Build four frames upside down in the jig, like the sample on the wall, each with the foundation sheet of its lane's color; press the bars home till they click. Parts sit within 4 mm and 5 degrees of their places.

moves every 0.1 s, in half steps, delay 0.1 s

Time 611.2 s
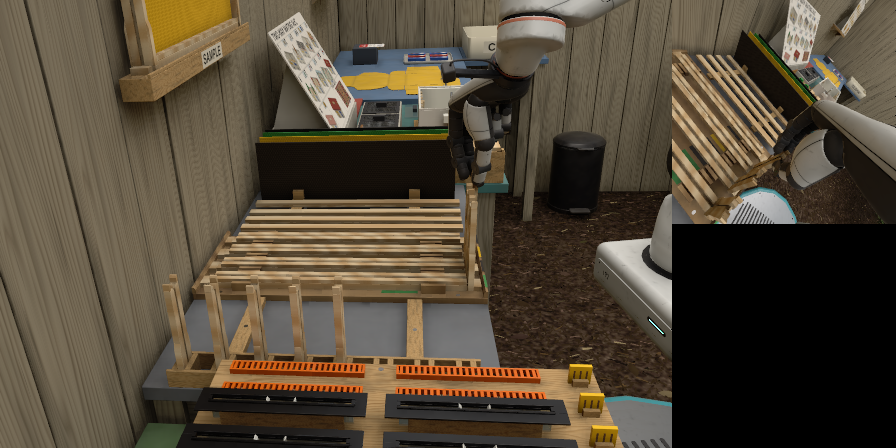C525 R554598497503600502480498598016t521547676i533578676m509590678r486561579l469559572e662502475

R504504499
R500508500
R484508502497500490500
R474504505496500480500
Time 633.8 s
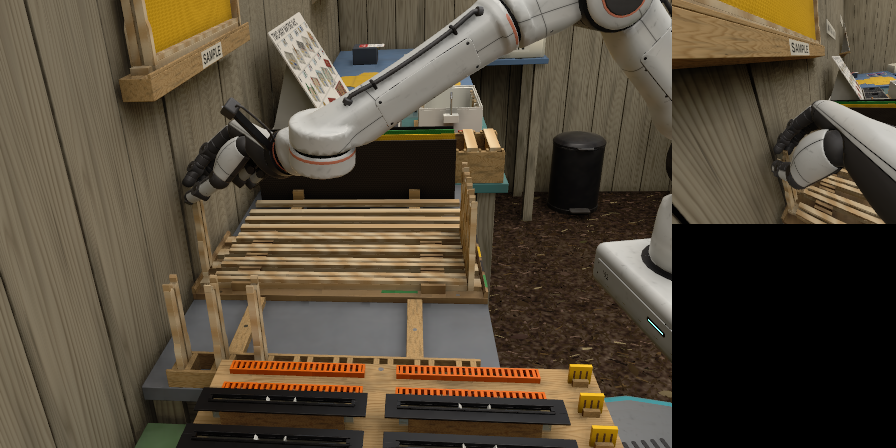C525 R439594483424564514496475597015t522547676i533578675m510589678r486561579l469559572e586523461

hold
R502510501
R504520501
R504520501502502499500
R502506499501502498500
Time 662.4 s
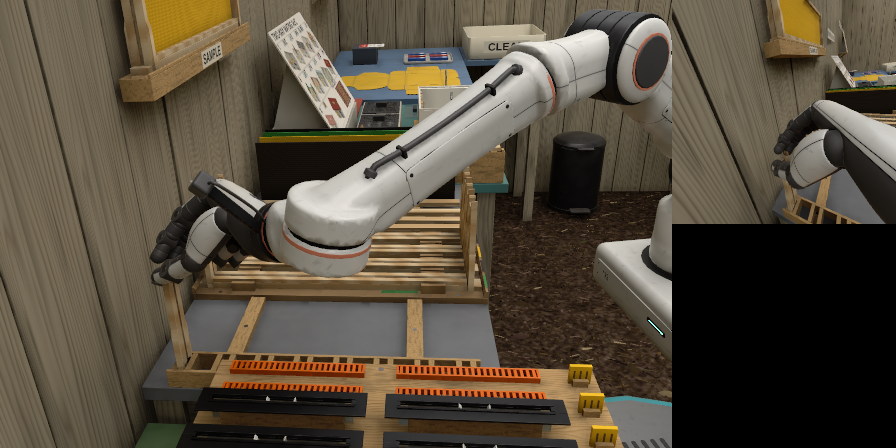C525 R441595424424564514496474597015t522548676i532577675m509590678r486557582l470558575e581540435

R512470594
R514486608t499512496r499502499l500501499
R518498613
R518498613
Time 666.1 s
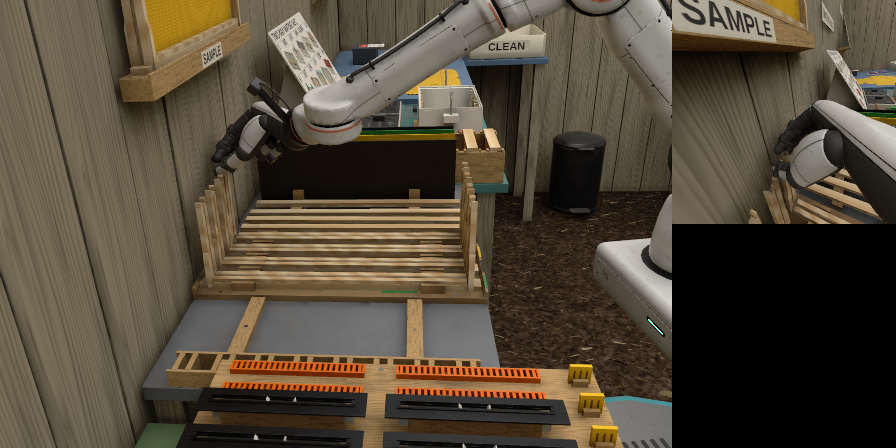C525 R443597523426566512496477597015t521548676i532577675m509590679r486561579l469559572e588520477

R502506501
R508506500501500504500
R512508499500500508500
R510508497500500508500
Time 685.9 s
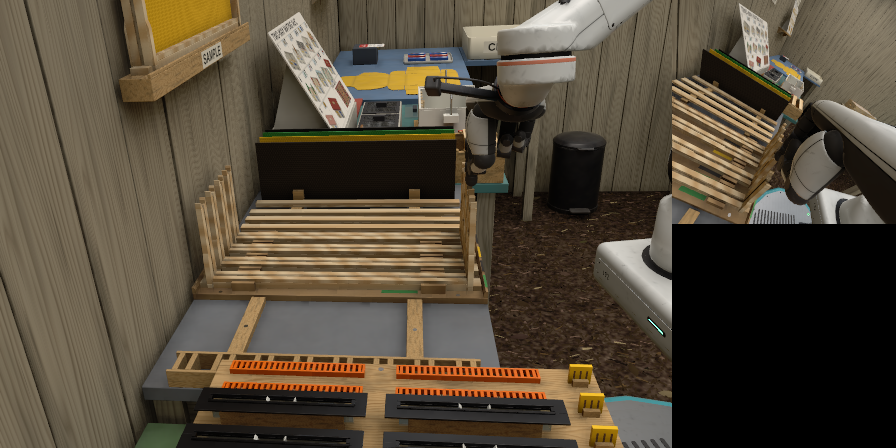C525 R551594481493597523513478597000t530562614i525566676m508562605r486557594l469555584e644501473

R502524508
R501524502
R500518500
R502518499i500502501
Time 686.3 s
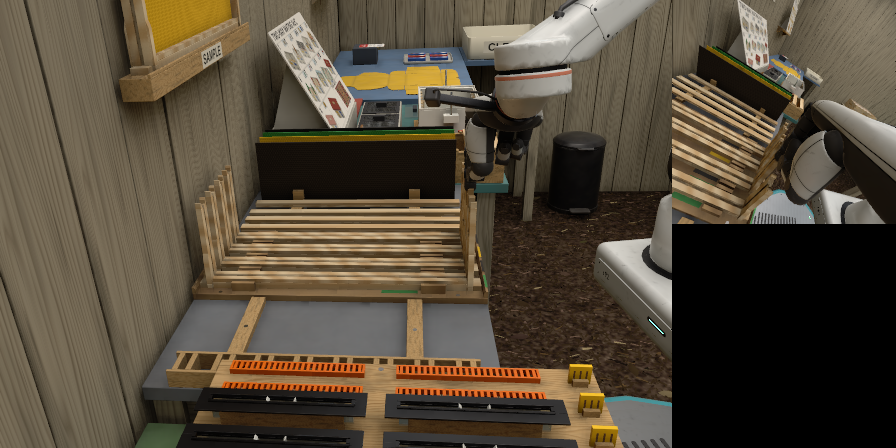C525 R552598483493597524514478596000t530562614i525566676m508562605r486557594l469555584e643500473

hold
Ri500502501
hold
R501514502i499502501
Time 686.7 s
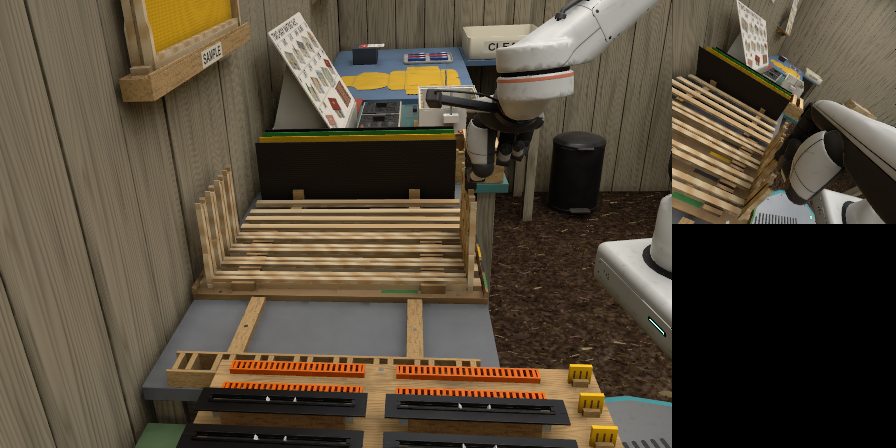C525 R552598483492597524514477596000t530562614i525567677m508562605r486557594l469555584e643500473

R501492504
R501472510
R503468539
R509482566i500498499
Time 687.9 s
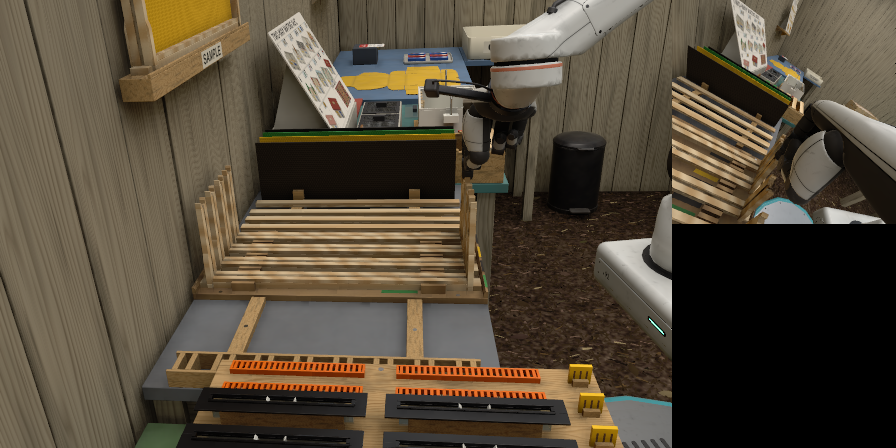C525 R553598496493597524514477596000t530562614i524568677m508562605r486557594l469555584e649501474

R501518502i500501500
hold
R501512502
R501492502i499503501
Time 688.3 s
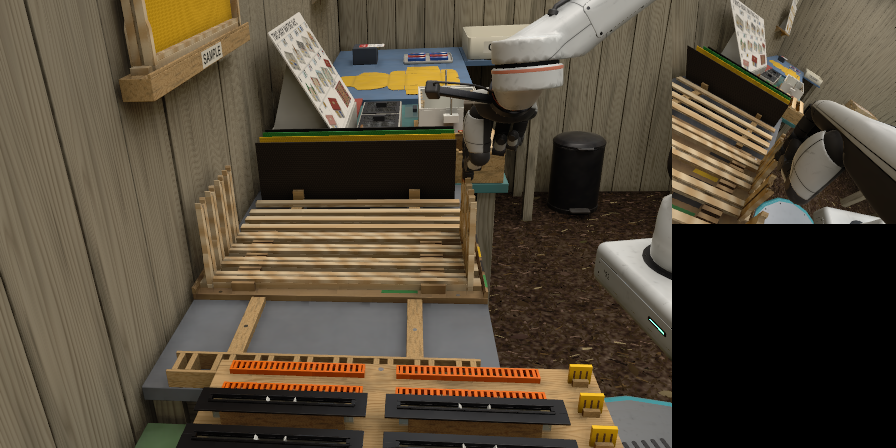C525 R553598496493597524514477596000t530562614i525566676m508562605r486557594l469555584e649501474

R500470508
R505468538
R509484566i500502501
R509504562
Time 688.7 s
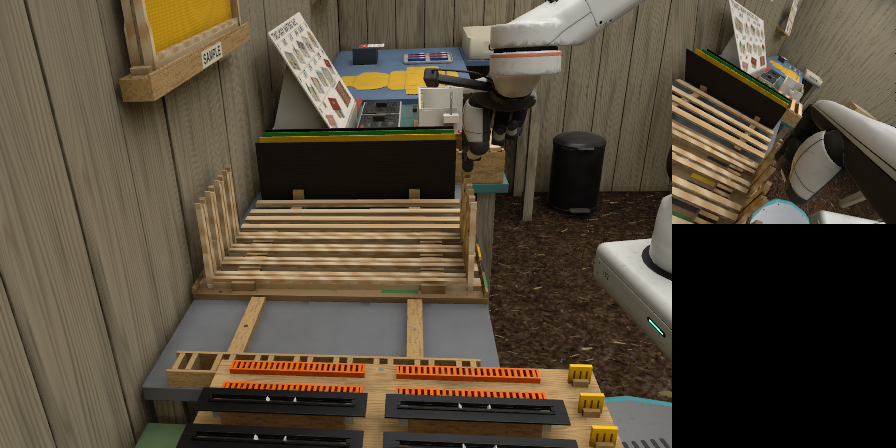C525 R554594499493597523514478597000t530562614i525567676m508562605r486557594l469555584e652501475

R506514542i500501500
R504522522
R502524506
R500522500i500499500
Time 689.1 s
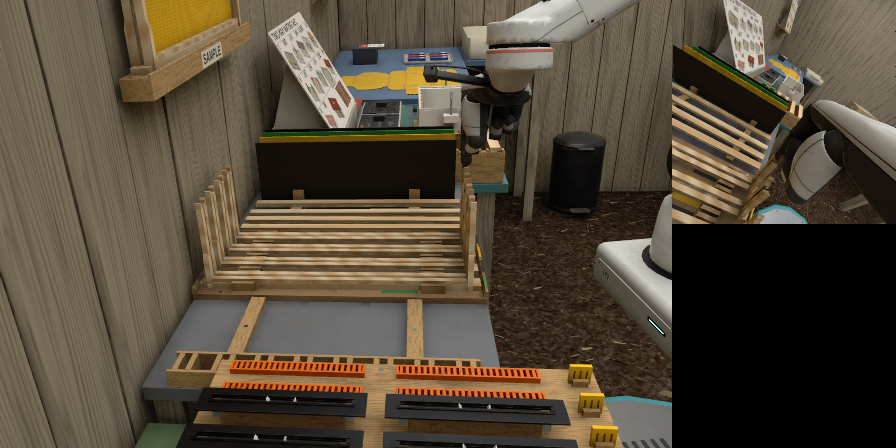C525 R555596509494597522514479597000t530562614i525568677m508562605r486557594l469555584e654501474

R500520500i499503501
R502520499i500501500
hold
R501518502
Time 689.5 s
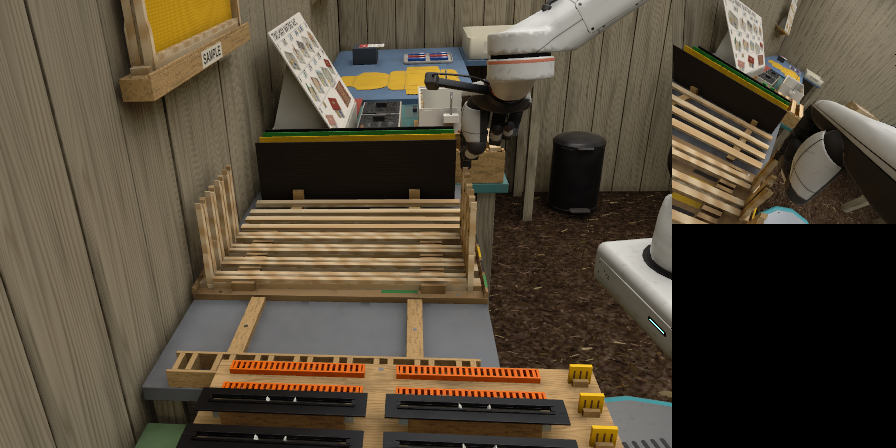C525 R555598509493597524514477596000t530562614i525566676m508562605r486557594l469555584e653501474

hold
R501514502
R499492502
R496466507497500497500
R479446527488500493500
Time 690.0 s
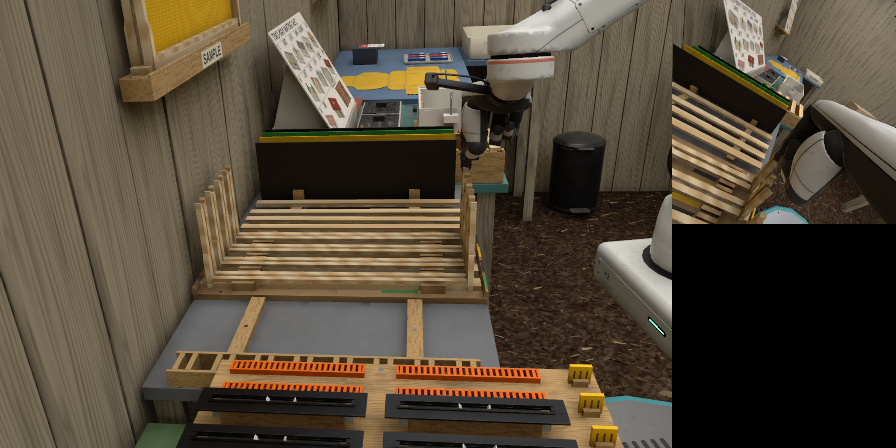C525 R555598509493597523514478596000t530562614i525565676m508562605r486557594l469555584e653501474

R463444544478500488500i499503501
R463458546480500487500
R473472535486498494500i500502501
R488486518493498498500i500502501
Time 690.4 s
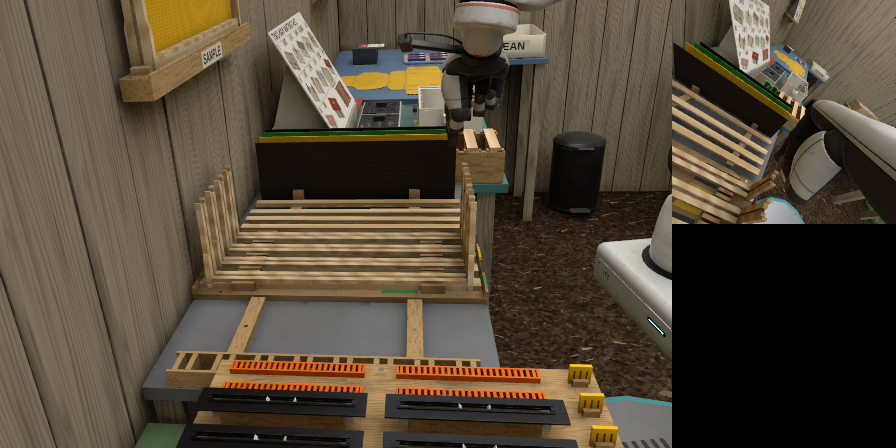C525 R549587516501599511513489599000t530562614i525565676m508562605r486557594l469555584e650501473

R497494505i500502501
hold
hold
hold
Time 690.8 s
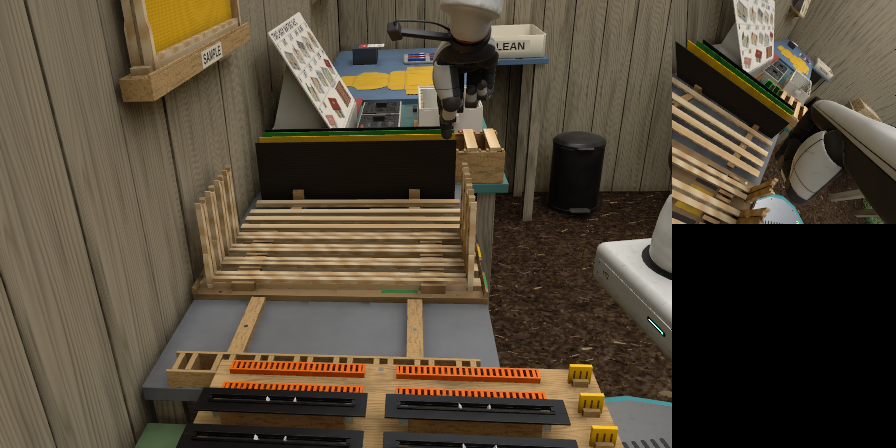C525 R548586518502600507512492599000t530562614i525567677m508562605r486557594l469555584e648501473

hold
Rt499501503i499505502m500500501
Rt499500521i499525506m500501516
Rt496477552i501544506m498514544
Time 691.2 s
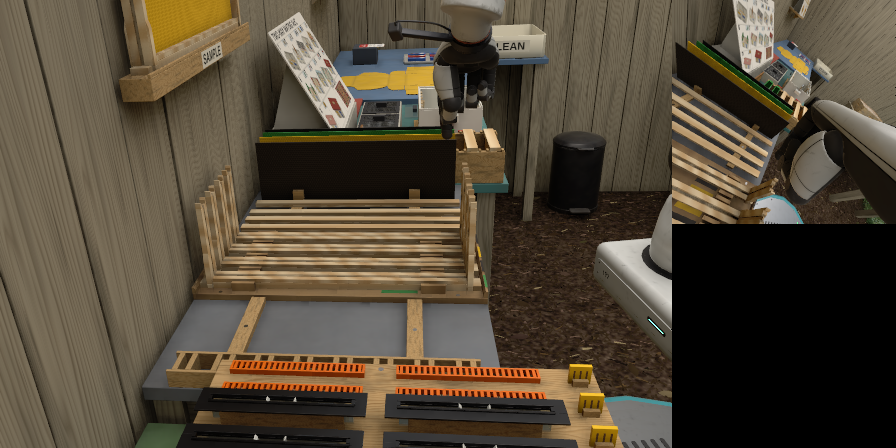C525 R548586518502600508512492599000t530563617i524572678m508562607r486557594l469555584e648501473

Rt493438556i506562500m499553564l501500500
Rt493430534i507552495m501581550
Rt496450508i508533494m502558522
Rt499478498m502531502l501500500
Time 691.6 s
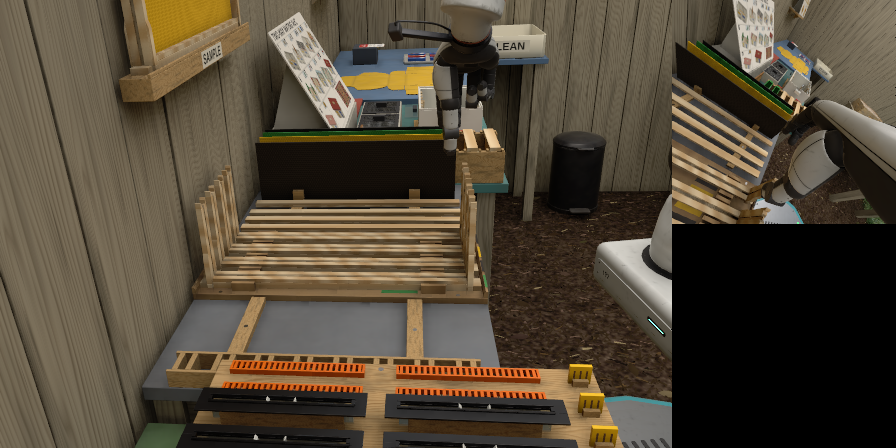C525 R548586518502600508512492599116t522498678i530641679m508629678r486557594l469555584e648501473

Rt500492498m501513499
hold
Rm500504500
R496500507t500505501i500496501m500493500
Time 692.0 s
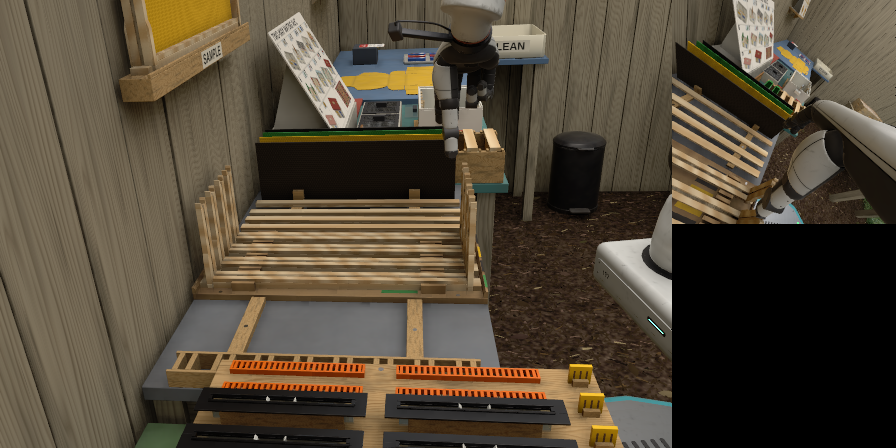C525 R548586518502600508512492599136t522485675i534649677m509649678r486557594l470555584e648501473

R485502527t500511501i500490501m500487500
R476504546t500515501i500487500m500487500
R470506554t499513500i500489499m500488500
R468504555t499512500i500489500m500487500
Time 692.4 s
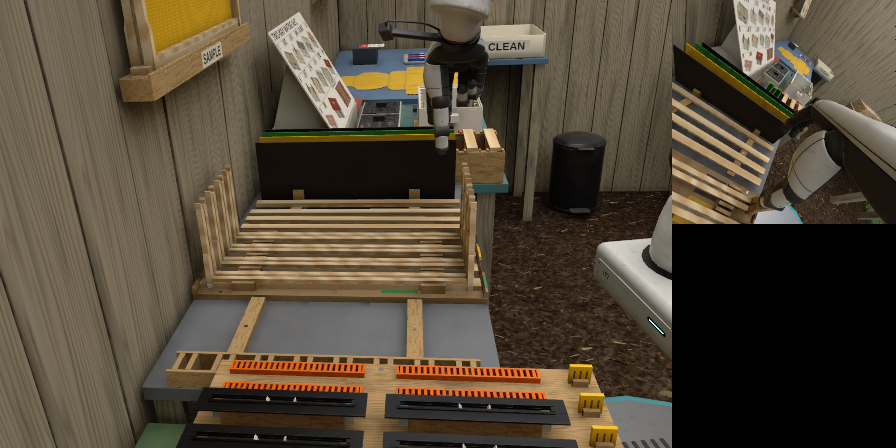C525 R544586525502600507512492599115t522498677i534635678m509635678r486557594l470555584e645501473

R468504557t500513500i500488500m500488500
R468504555t500513500i500487500m500488500
R468504555t500512500i500488500m500488500
R468504555t500510500i500488500m500488500
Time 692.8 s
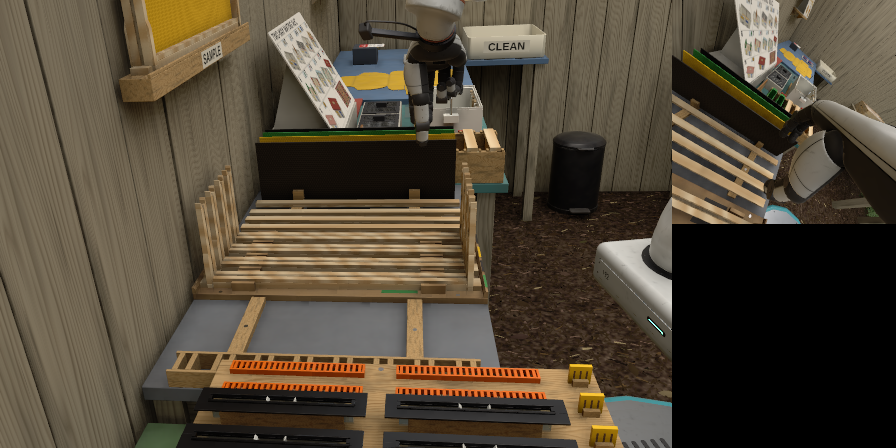C525 R537588537502600507512493599083t521515677i534619678m509619678r486557594l470555584e636501475

R468504557t500509500i500488500m500488500
R470504554t500509500i500488500m500488500
R470502554t500509500i500488500m500488500
R468502557t500509500i500488500m500488500
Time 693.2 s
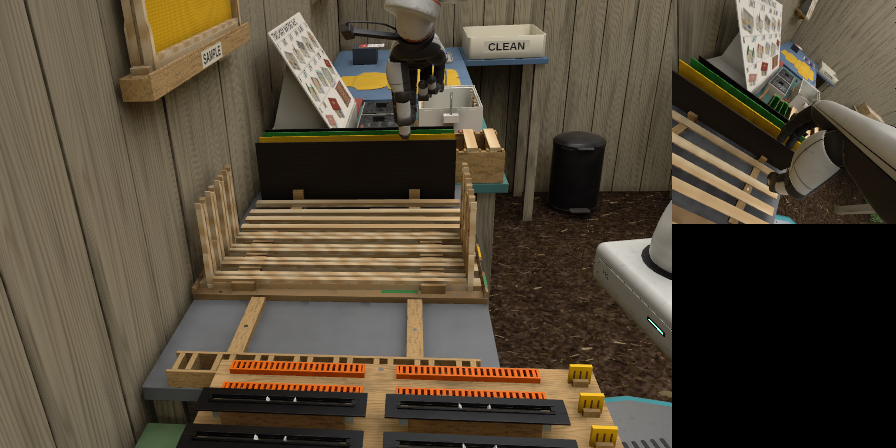C525 R530589549502600507512493599055t521527677i534603678m509602678r486557594l470555584e626502478

R468504555t500510500i500488500m500488500
R468504555t500510500i500488500m500488500
R468504555t500511500i500495500m500495500
R468504555t500511500i500495500m500496500
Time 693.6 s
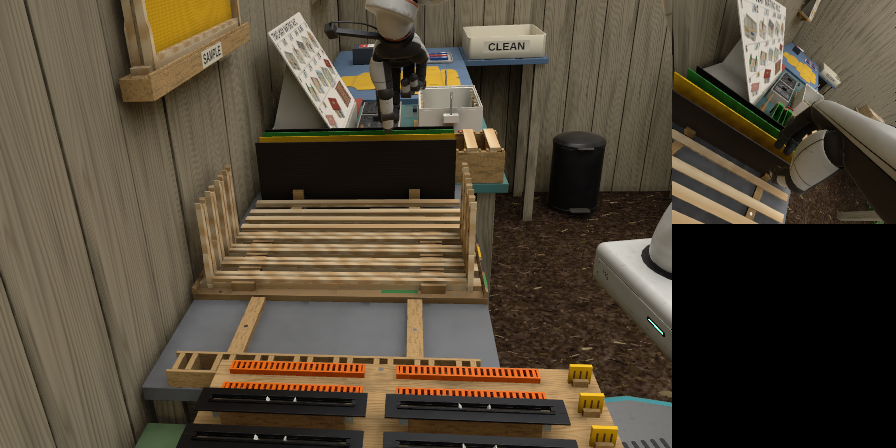C525 R523590561502600507512493599027t521539677i534588678m509587678r486557594l470555584e617505484

R470504554t500501499r500500499
R470502554t500500499i500499500m500499500
R470502556t500501500i500499500
R470504556502500501500t501507499i499497499m500497499r500500499l500500499
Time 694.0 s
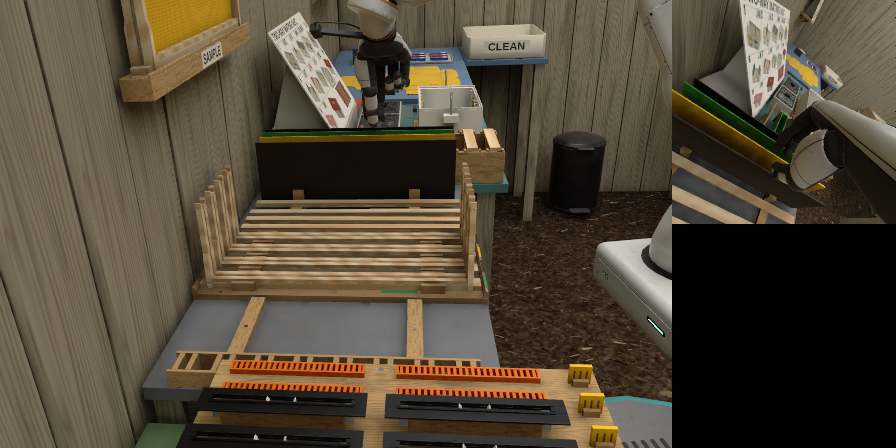C525 R516591573502600507512493599020t521544676i534585678m509585678r486557594l470555584e609510490

R472506556t500499501i500499500m500499500r500500501l501500500
R477510557t500502500r500500501
R483514565t500503499i500498499m500499499r500500499l501500500
R490518565t500501500i500501500m500501500r500501500
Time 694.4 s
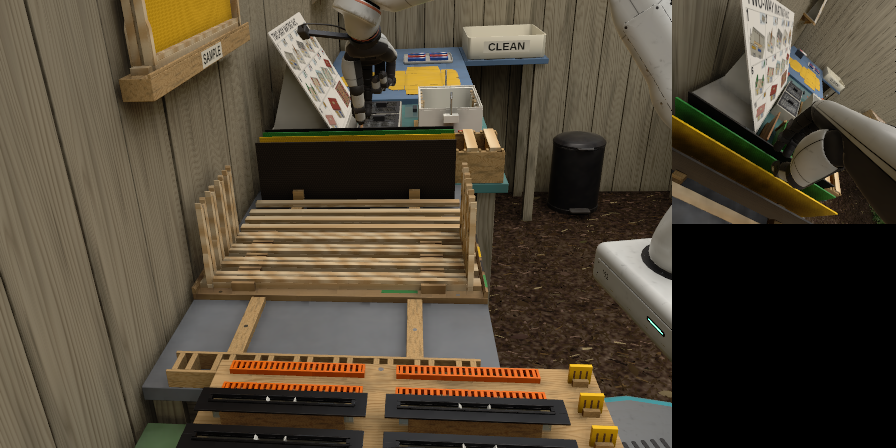C525 R510593586502600507512493599015t522547676i534584678m509584678r486557594l470555584e600516497

R499520554t500501500i500499500m500499500
R503516539t500505499i500497500m500497500r500501498l500501498
R503506518t501511497i499494498m500494498r500500496l501500496
Rt500499501i500502501m500502501r500500501l500500501
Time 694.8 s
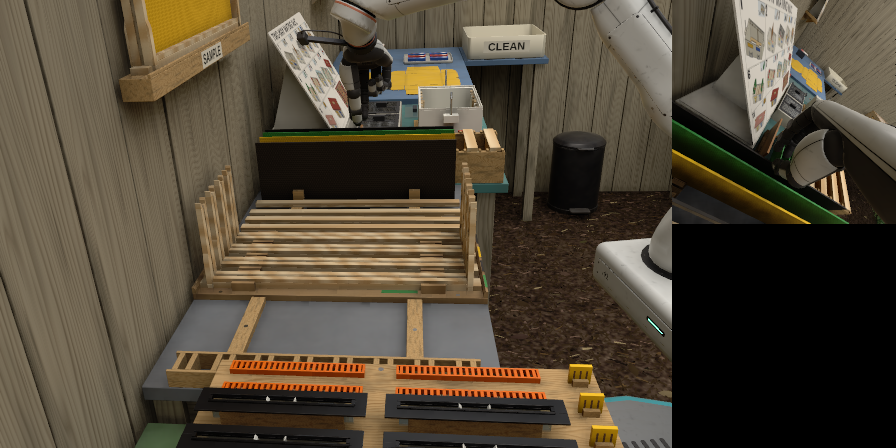C525 R509598597502600507512493599008t522552675i534581677m509581677r486558592l470556583e596521503

Ri500504501m500504501
hold
hold
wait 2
R503496497
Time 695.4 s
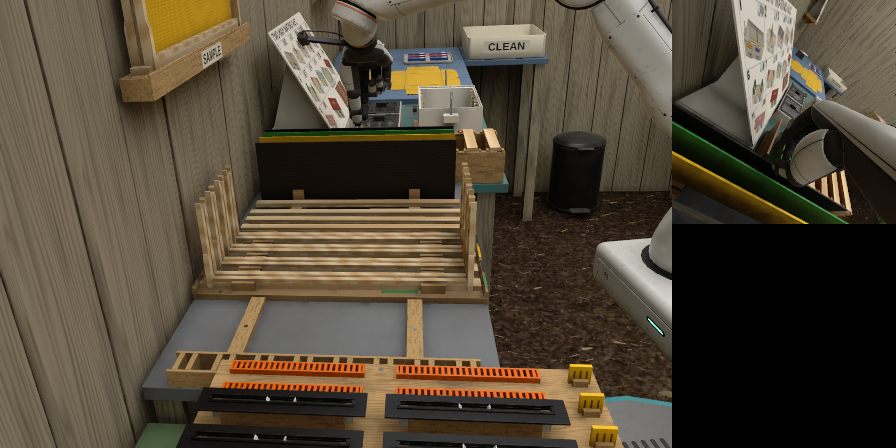C525 R509598597502600508512492599013t522550677i533584678m509584678r486558594l470556584e596521503

hold
hold
hold
R502516493
R501532489
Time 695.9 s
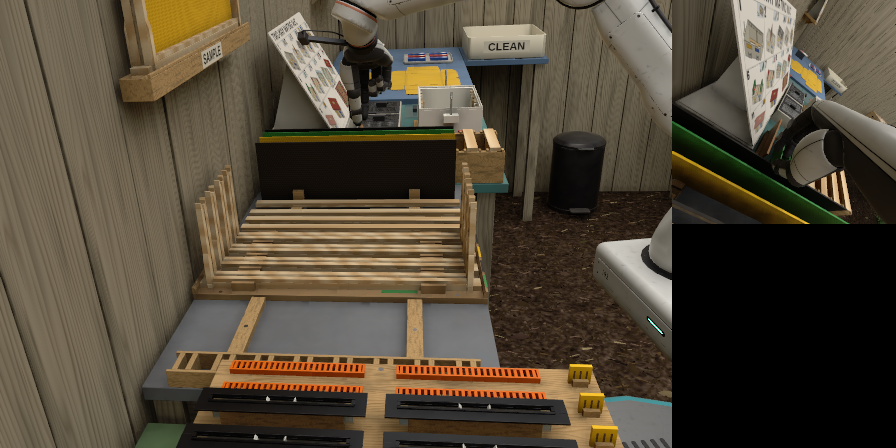C525 R509598596502600508512492599013t522550677i533584678m509584678r486558594l470556584e596521503

R500534492
R501524496t500503500i500497500m500498500
R501514498500502500500t500506500i500495500m500495500
R502506499i500495500
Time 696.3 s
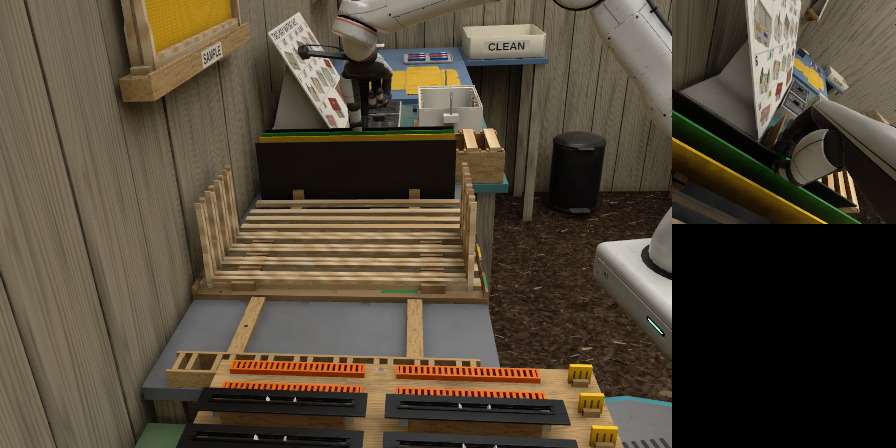C525 R509605595502600508512492599010t522551677i533582678m509583678r486558594l470556584e595521503

R502500499t500505500i500495500m500495500
Rt499504500i500495500m500495500
Rt499499500i500495500m500495500
Rt500504498i500498499m500499499r500500499
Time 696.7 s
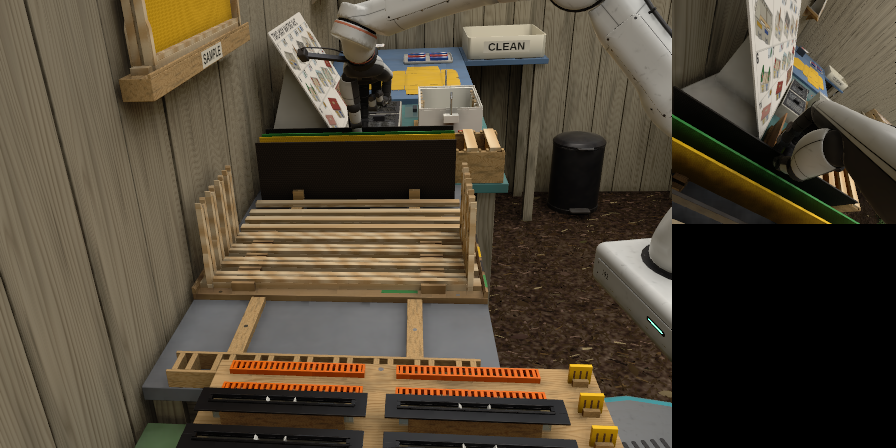C525 R509605595502600508513492599000t522555677i534577679m509577678r486558594l470556584e595522503

Rt501513496i499496498m500497498r500500496l501500497
Rt502520493i498494497m499495496l501501496
Rt502519493i498492496m499493496r500500496
Ri498490496m499491496r500500496l501501496
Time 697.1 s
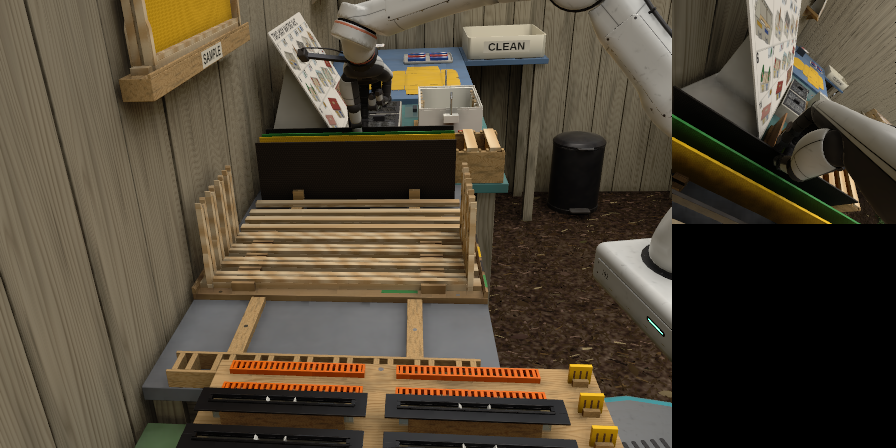C525 R509605595502600508513492599000t522557676i534576678m509577678r486557590l470556581e595522503

R502492499r500500496
R502470499r500501496l500501497
R501444498t502518494r500501496l500501497
R503416497
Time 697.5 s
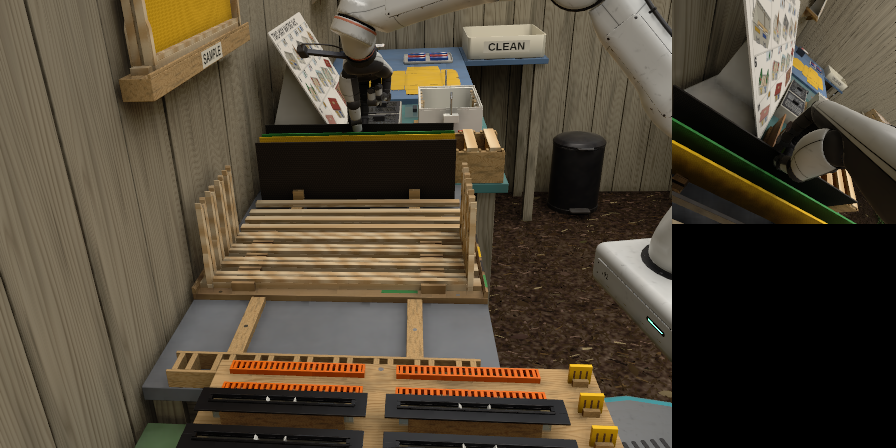C525 R509602595502600508513492599000t522557676i534576678m509577678r486558585l470558577e595521503

R503400497r499501496l500501497
R501388498
R501388496
R500390494r500502498l500501498
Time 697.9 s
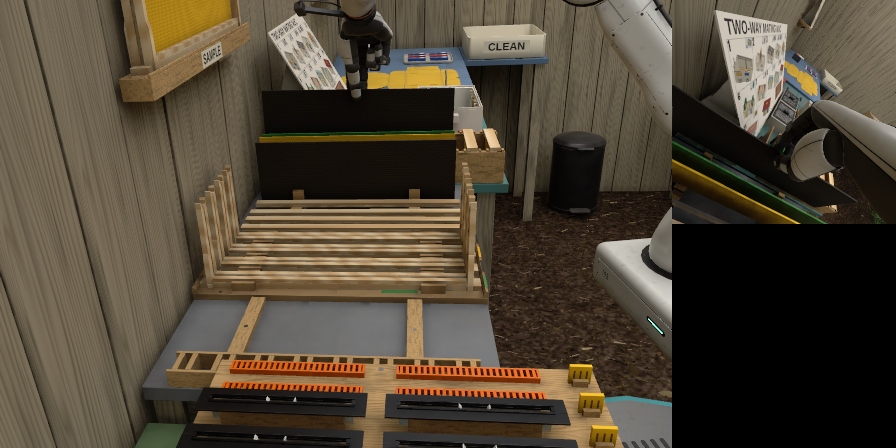C525 R509580595502600508513492599000t522557676i534576678m509577678r486559581l469559574e597520502

R500394485
R498416455
R493442423
R488470399
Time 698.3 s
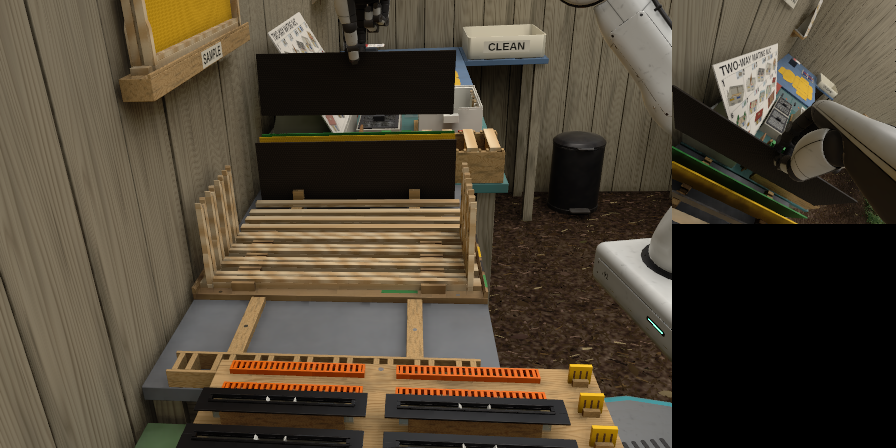C525 R508561589502600508513492599000t522557676i534576678m509577678r486560580l469560572e596520501

R488490393499502498500
R489500389
R489500389499500496500
R489500389
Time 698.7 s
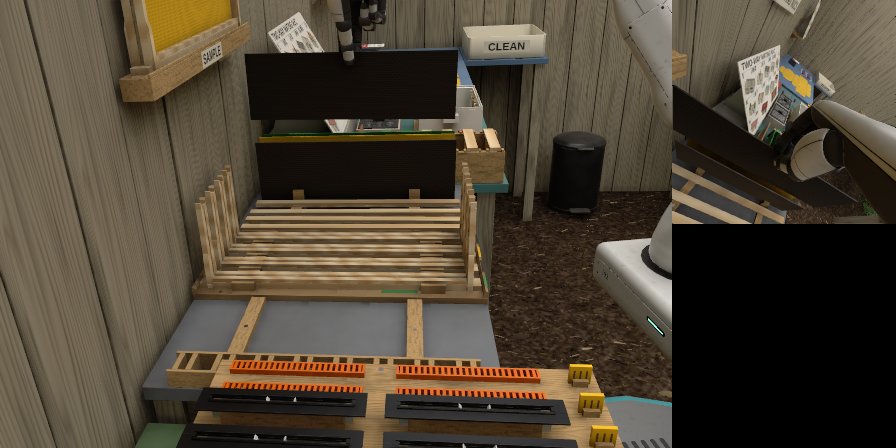C525 R505558566502600508513491599000t522557676i534576678m509577678r486560580l469560572e599515491

R487500389
R487500389
R489500389
R489500389
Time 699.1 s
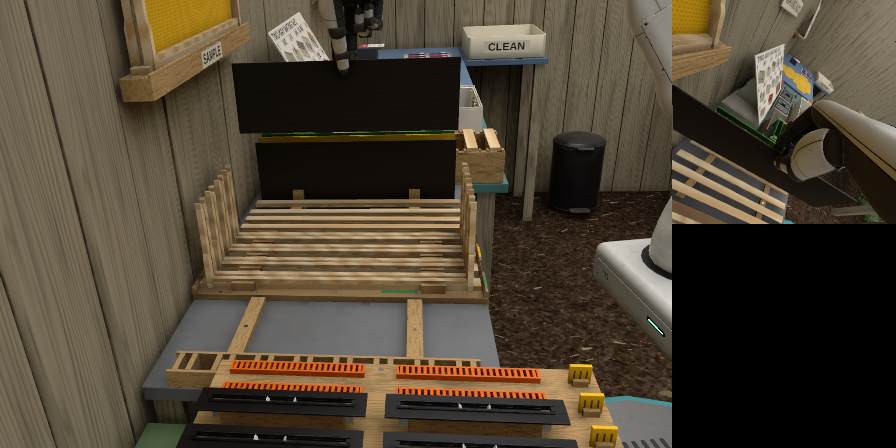C525 R501558543503600509513491599000t522557676i534576678m509577678r486560580l469560572e600512483

R488500387497500497500
R487502389
R488502391
R488500391
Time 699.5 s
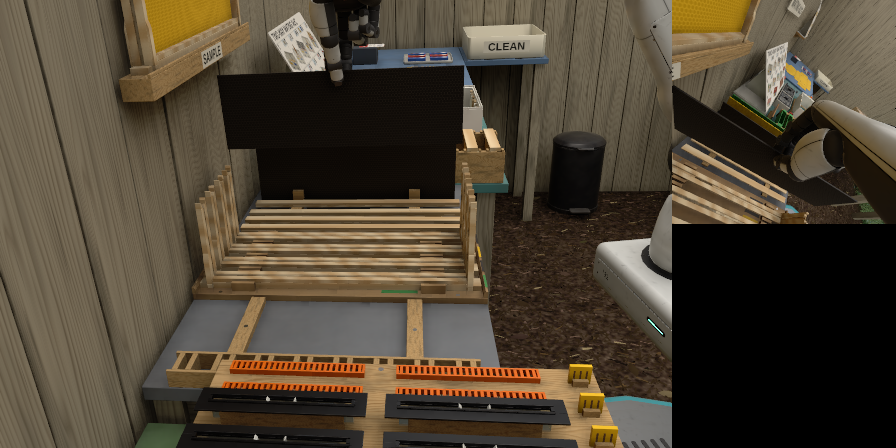C525 R498558519504600508513491599000t522557676i534576678m509577678r486560580l469560572e599513476

R488500393
R488502401
R491502417
R495506439497500497500
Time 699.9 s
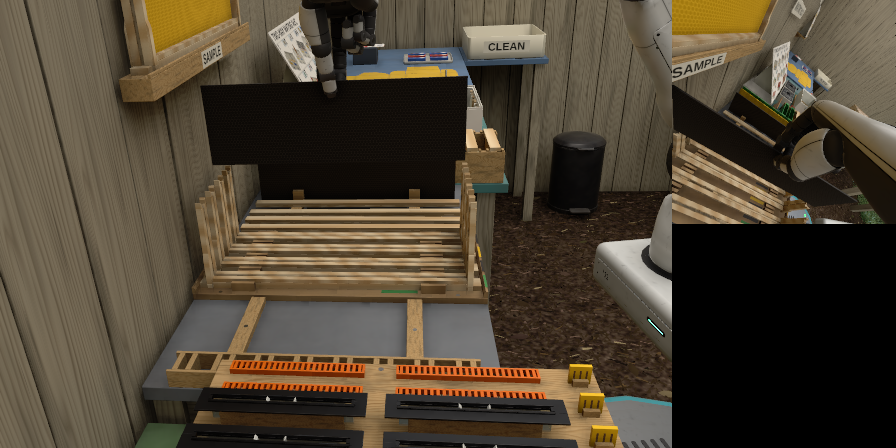C525 R495558497504600508513491599000t522557676i534576678m509577678r486560580l469560572e596515469

R497512461
R499518484
R502518493
R504510499
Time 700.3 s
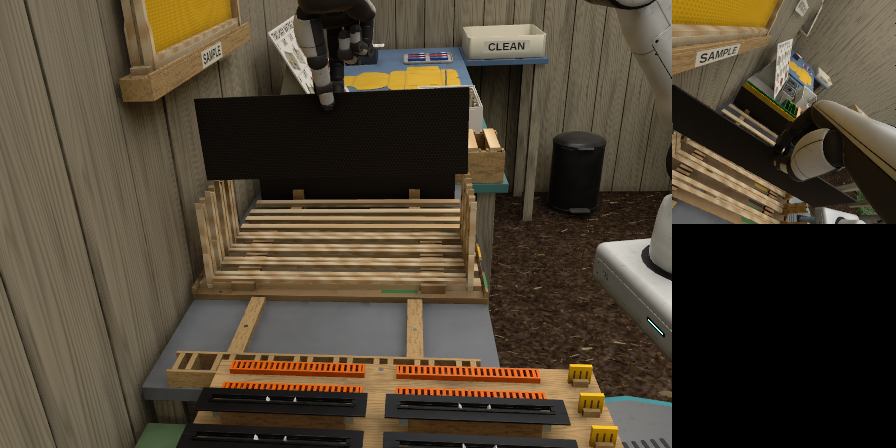C525 R494561489506600508513492599000t522557676i534576678m509577678r486560580l469560572e593517466

hold
hold
hold
hold
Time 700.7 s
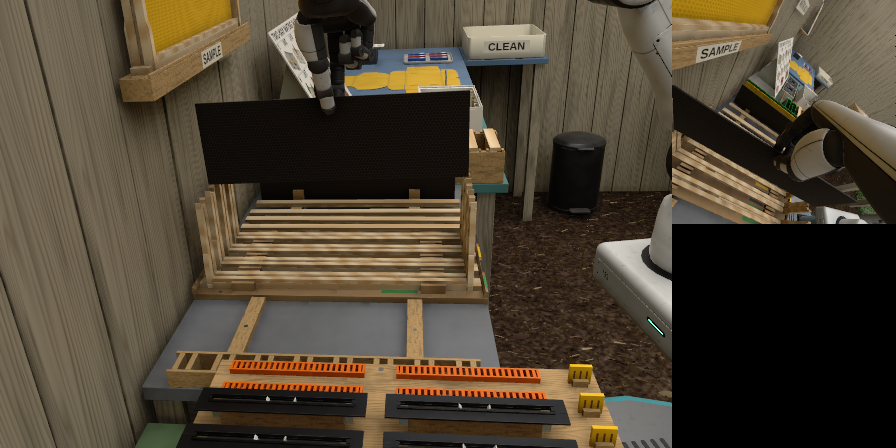C525 R495562489506600507513492599000t522557676i534576678m509577678r486560580l469560572e593517465

R503498503
R502498506
hold
R502498501
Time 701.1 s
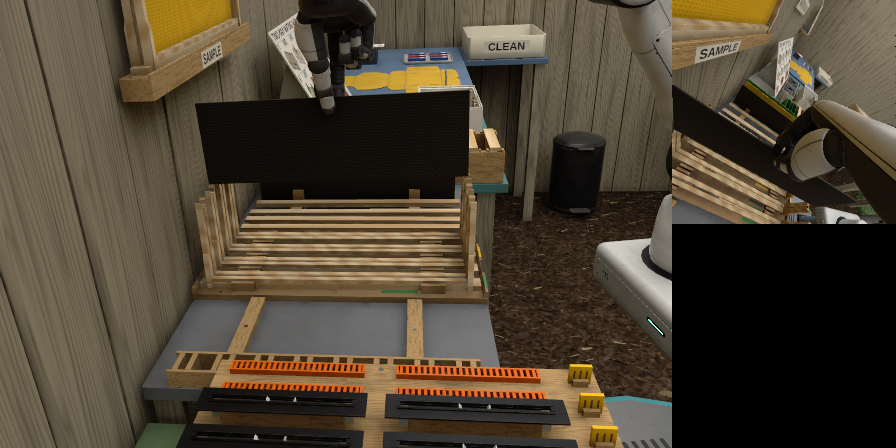C525 R495562490506600507513492599000t522557676i534576678m509577678r486560580l469560572e593517466

hold
Rt503518493
R502502501
R505510503
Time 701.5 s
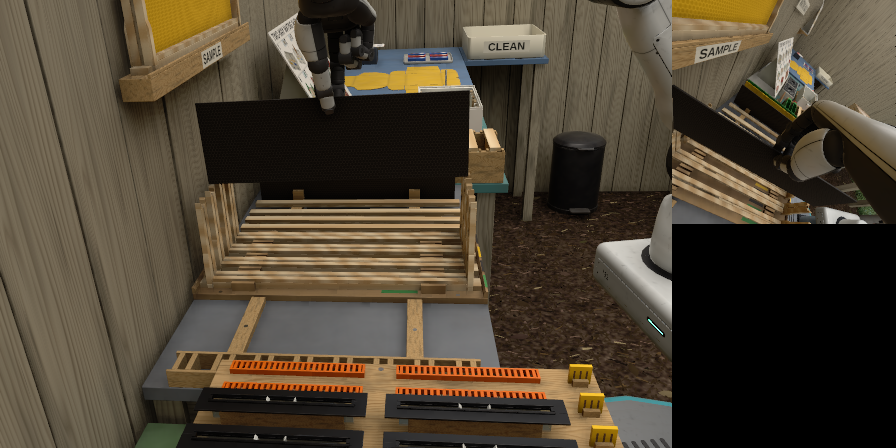C525 R495562490506600507513492599000t522557676i534576678m509577678r486560580l469560572e593517466

R505516503
R503516503
R502516501499502498500
R502514501
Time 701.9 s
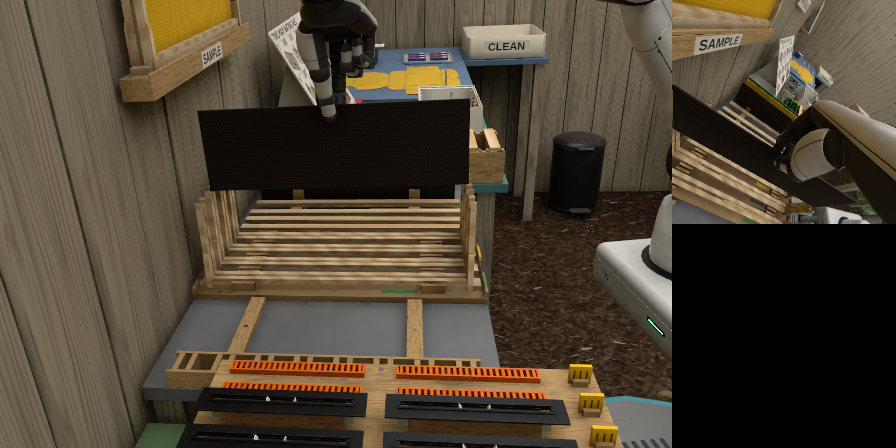C525 R495566490506600507513492599000t522557676i534576678m509577678r486560580l469560572e594516466

R498512501500500500500
R496506501
R498506501499500502500
R502508501
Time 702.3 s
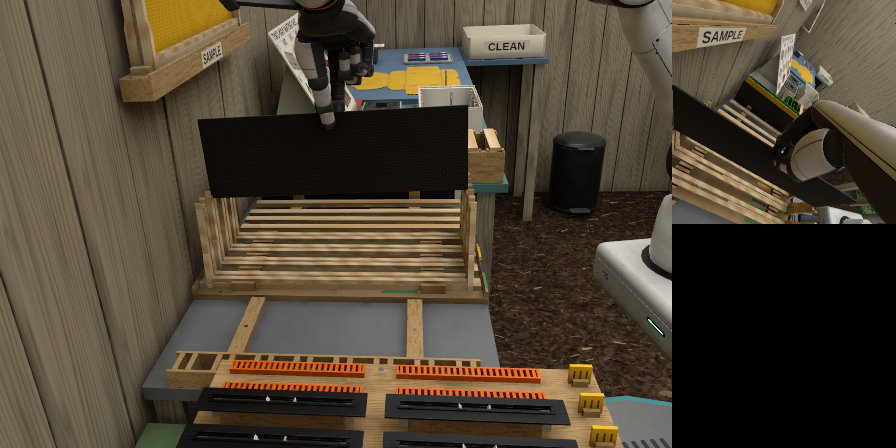C525 R494568490506600507514492599000t522557676i534576678m509577678r486560580l469560572e593517466

R507508502499500504500
R508508500502500506500
R508506500
R506502500501500502500
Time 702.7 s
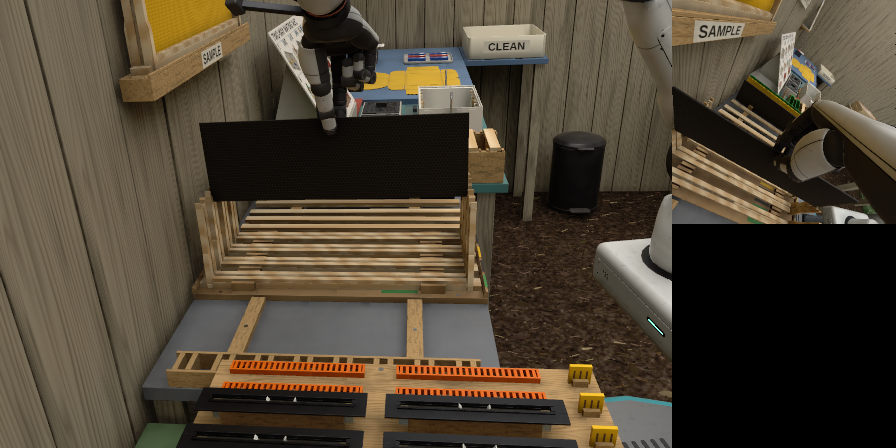C525 R495571490503600507514492599000t522557676i534576678m509577678r486560580l469560572e596515466

hold
hold
R500526500
R502554499
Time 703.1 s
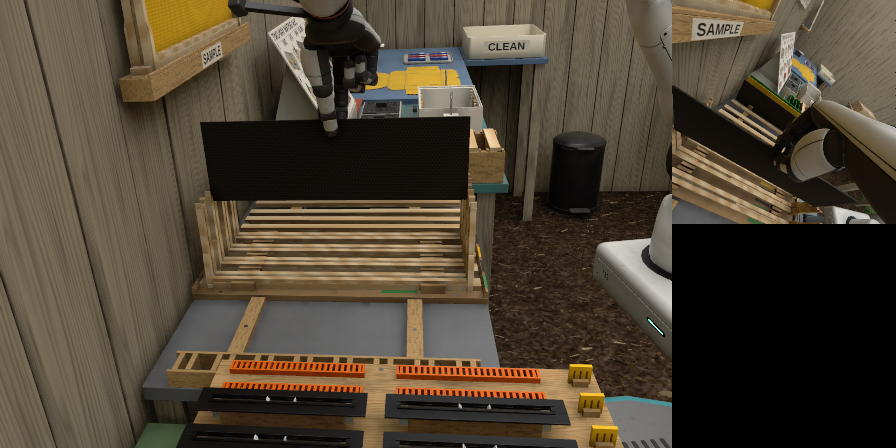C525 R495571490503600507514492599000t522557676i534576678m509577678r486560580l469560572e597514466

R502574501
R504578501
R504580501
R504574499
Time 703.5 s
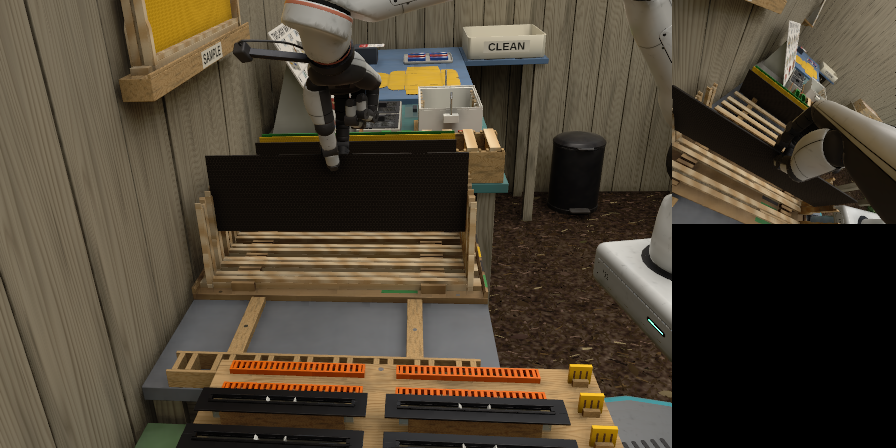C525 R496588490503600507514492599000t522557676i534576678m509577678r486560580l469560572e596515466

R502558501
R502538501
R502528501
R502520501
